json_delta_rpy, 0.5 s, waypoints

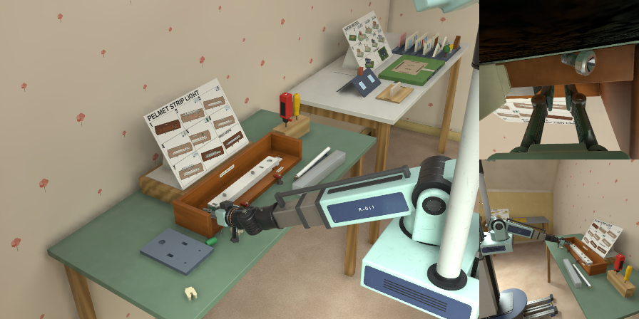R 774 76 45, 94 -19 -30, 23 97 10, 15. Base. Camera -223 1178 1107, 53 -68 -50, -81 -59 -5

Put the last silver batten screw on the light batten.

{"arm": {"position": {"x": -20.3, "y": 6.9, "z": 28.5}, "rotation": {"roll": 4.3, "pitch": 1.1, "yaw": -1.5}, "grip": 0.17}, "base": {"forward": -0.2, "left": 0.0, "turn_left": 0.0}}
